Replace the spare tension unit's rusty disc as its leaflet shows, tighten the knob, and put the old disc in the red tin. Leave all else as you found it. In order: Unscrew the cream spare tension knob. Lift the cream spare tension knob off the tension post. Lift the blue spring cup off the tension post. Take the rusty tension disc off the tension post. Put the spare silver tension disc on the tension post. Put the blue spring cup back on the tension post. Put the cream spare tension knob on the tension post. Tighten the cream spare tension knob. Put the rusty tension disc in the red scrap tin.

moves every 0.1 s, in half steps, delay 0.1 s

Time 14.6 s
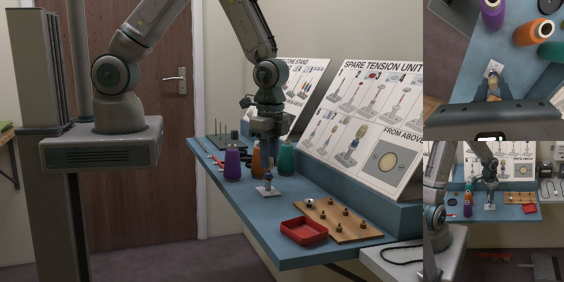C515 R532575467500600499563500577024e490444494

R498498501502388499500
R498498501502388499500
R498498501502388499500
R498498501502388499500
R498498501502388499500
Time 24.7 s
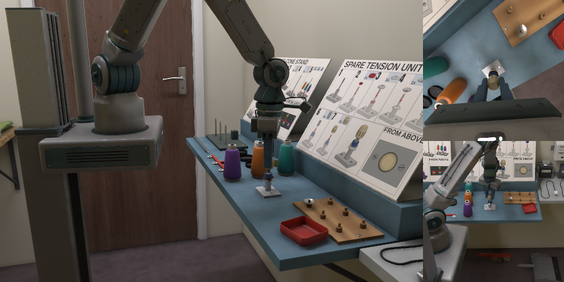C515 R532574467500600500475500403025e476448459

hold
R500494500500500500513
hold
hold
hold
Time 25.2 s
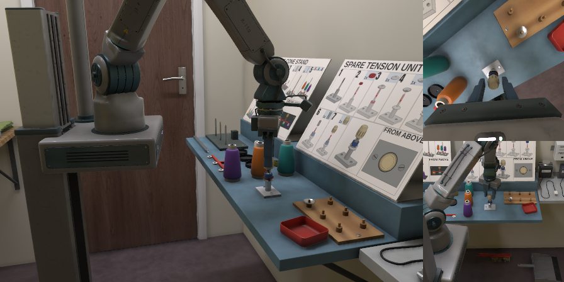C515 R532573467500600500476500403038e476448459

R498502501501526502500
R498500501501568502500
R500500500500600500500
R501500502500610500500
R500500500500612500500
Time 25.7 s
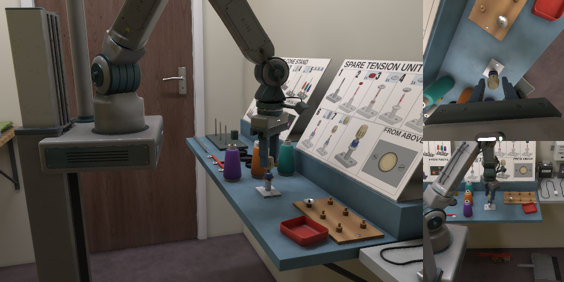C515 R532574467500600500430500428038e477446463

R500500500498612501500
R500500500498612501500
R501500502500612500500
R500500500500612500500
R499500498501612502500
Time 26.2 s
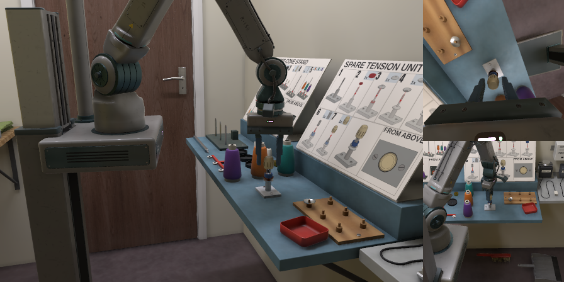C515 R532574467500600500402500522038e481444474

R500500500501612502500
R500500500500612500500
R500500500498612501500
R499500503499612503500
R501500502501612502500
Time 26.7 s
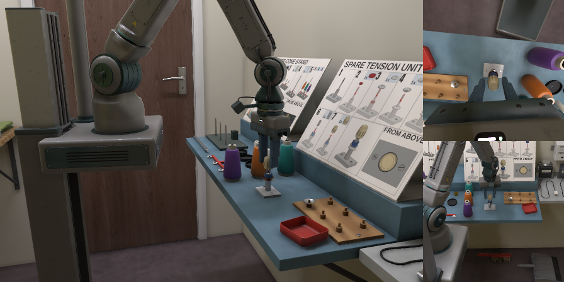C515 R532574467500600500468500595038e485443483

R500502500500612500500e517502543
R499502498498612501500
R500500500498612501500
R500500500500612500500
R500500500500612500500
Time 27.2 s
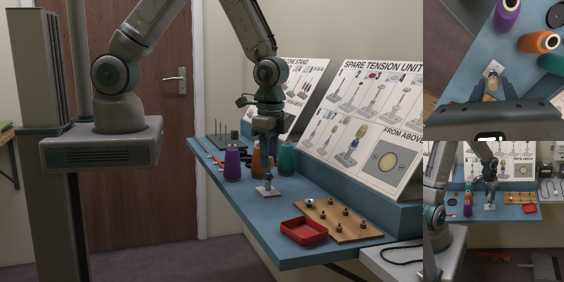C515 R532574467500600500565500576038e489444494

R500500500500612500500
R501500502500610500500
R498500501500612500500
R500500500501612502500
R500502500501612502500
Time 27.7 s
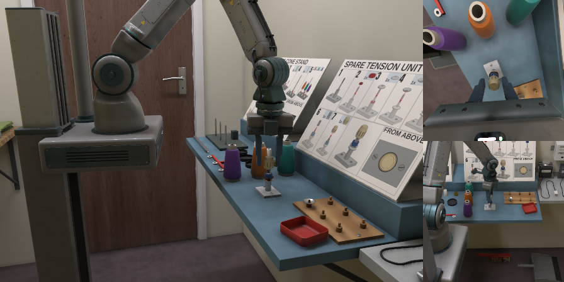C515 R532574467500600500599500484038e493446504

R500502500500612500500
R500500500498612501500
R500500500498612501500
R500500500500612500500
R500500500500612500500
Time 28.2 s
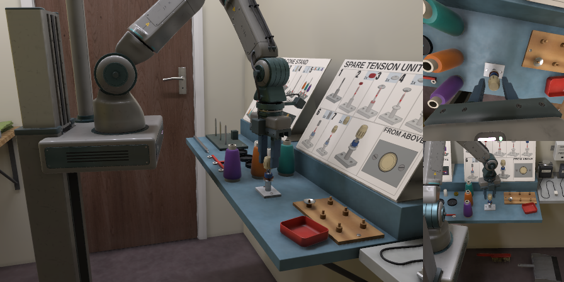C515 R532574467500600500538500407038e497451515

R500500500500612500500
R500500500500612500500
R500500500501586502500
R500500500501544502500
hold
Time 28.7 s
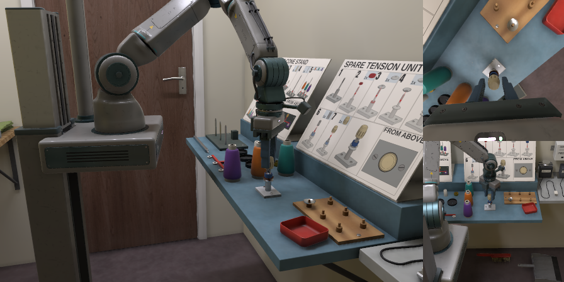C515 R532574467500600501451501413038e500457525

hold
R499502498500498500462
hold
hold
hold
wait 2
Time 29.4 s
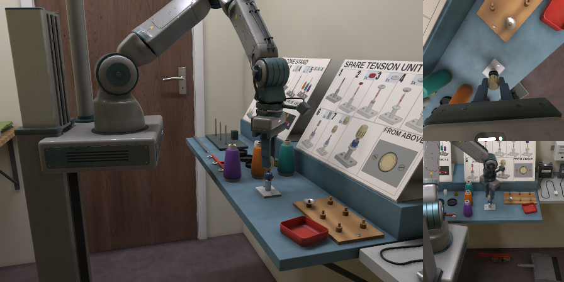C515 R532574467500600500450500413024e501457525

R501500502500454500500
R501500502499410498500e488480477
R501500502499388498500
R501500502499386498500
R501500502502386499500
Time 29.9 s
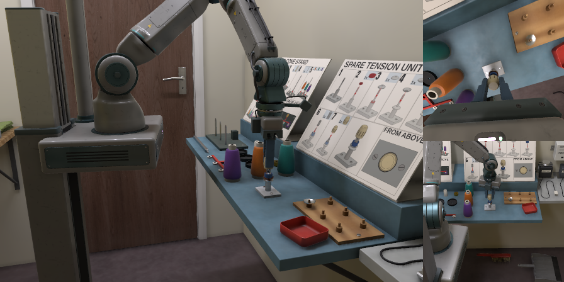C515 R532574467500600500509500400024e499454521

R501500502502386499500
R502500504502386499500
R500500504502386499500
R500500504502388499500
R500500504502388499500
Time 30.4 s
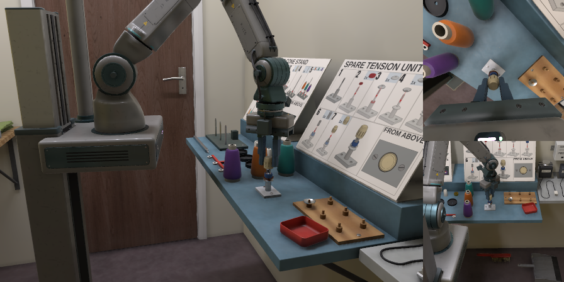C515 R532574467500600499590500457024e495448510

R500500504502386499500
R500500504502386499500
R498500505502386499500
R498500505503386501500
R497500503503386501500
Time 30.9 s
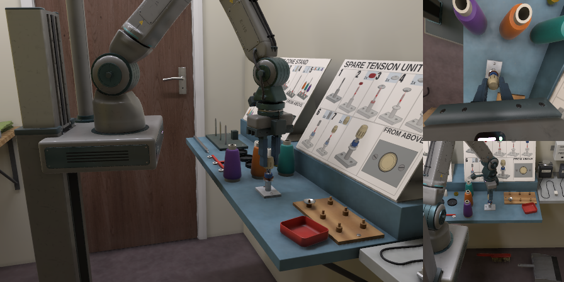C515 R533574467500600499584500554024e491445499

R497500503503388501500
R497500503503388501500
R497500503503386501500
R497500503501386502500
R496500502501386502500
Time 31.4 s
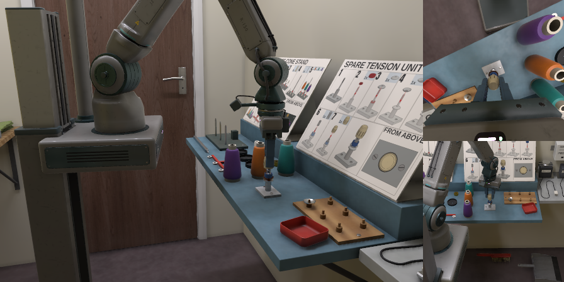C515 R533574467500600500497500600024e487443489

R496500502501388502500
R496500502501388502500
R496500502500386500500
R496500502502386499500
R496500502501388502500
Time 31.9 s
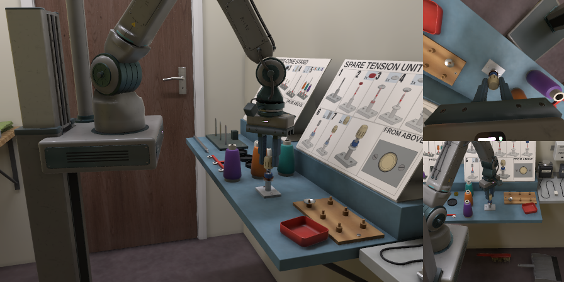C515 R533574467500600500413501549024e483443479

R497500499500388500500
R497498499502388499500
R497498499500388500500
R497496499500388500500
R499496498500388500500
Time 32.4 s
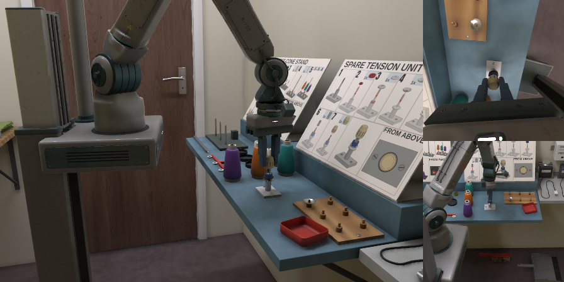C515 R532574467500600500413500451024e480445469

R500494500500388500500
R500494500500396500500
R500494500500434500500
R500494500500474500500
hold
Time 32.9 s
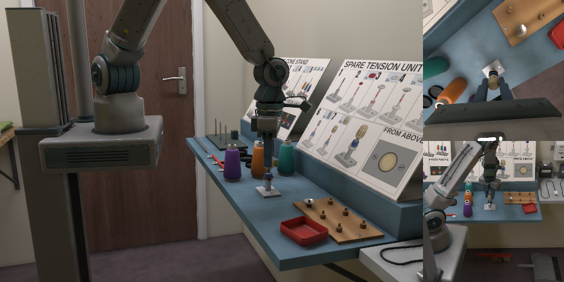C515 R532574467500600500475500403024e476448459

hold
R500494500500502500514
hold
R500494500500500500500
hold
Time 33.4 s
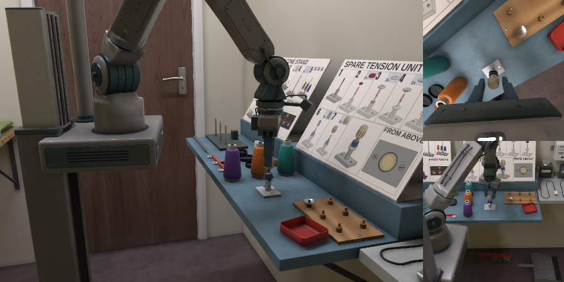C515 R532573467500600500475500403038e476448459

R498502501500508500500
R498502501500546500500
R498500501500586500500
R500500500500608500500
R500500500500612500500
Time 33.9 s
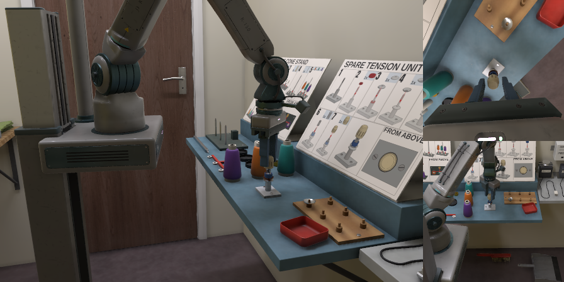C515 R532573467500600500438500421038e477446462

R500500500501612502500
R500500500501612502500
R500500500500612500500
R501500502498612501500e517492547
R500500500498612501500
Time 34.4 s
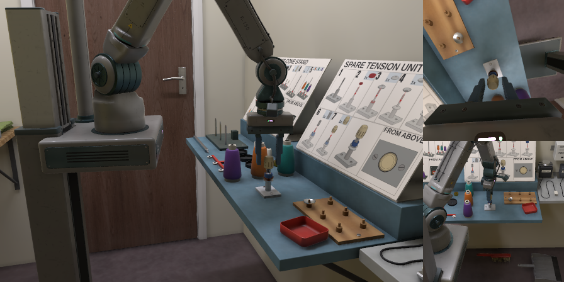C515 R532573467500600500401500512038e480444472

R500500500500612500500
R500500500500612500500
R500500500501612502500
R501500502501612502500
R500500500500612500500
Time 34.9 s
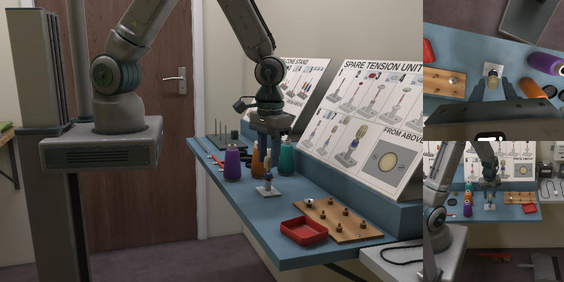C515 R532573467500600500459500591038e484443483

R500500500498612501500
R500500500499612503500
R500502500501612502500
R500502500500612500500
R498500501500612500500
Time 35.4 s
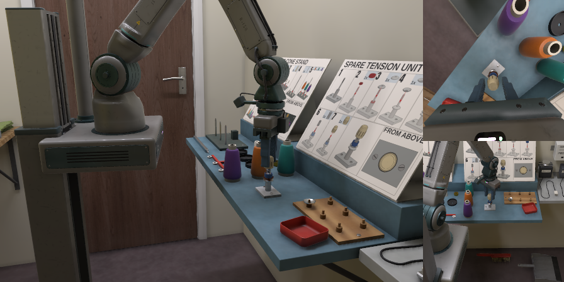C515 R532574467500600500557500582038e488443493

R499500503500610500500
R500500500500610500500
R499500498498612501500
R500500500499612503500
R501500502500612500500e519516546
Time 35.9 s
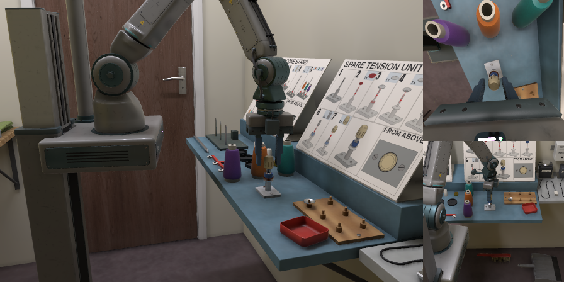C515 R532573467500600500600500494038e492445503

R502502499500612500500
R500500500500612500500
R500500500500612500500
R500500500500612500500
R500502500501612502500
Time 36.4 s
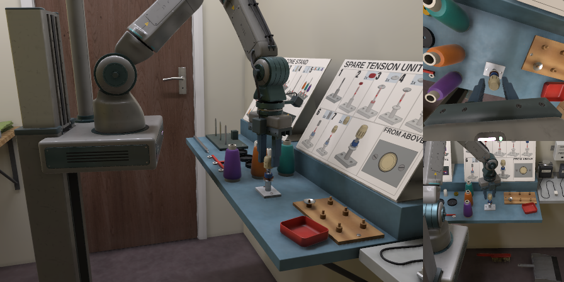C515 R532574467500600500547500412038e496450514

R500500500499612503500
R500500500498612501500
R500500500498604501500
R499502498500566500500
R500500500500526500500
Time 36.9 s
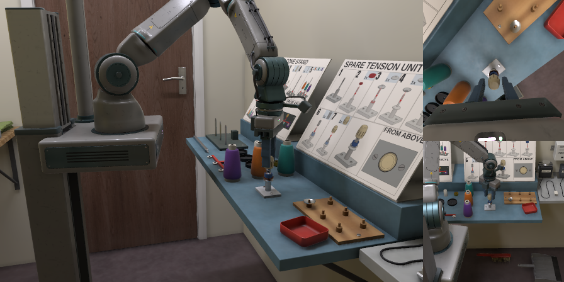C515 R532574467500600500454500411038e500456525

R497500499500504500500
R500500500500498500462
hold
hold
R501500502500500500500
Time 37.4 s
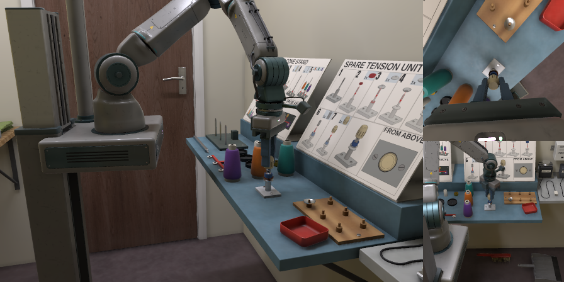C515 R532574467500600500450500413025e501457525

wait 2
R500500500500454500500
R500500500500408500500
R500500500500388500500
R501500502502388499500
R501500502502388499500
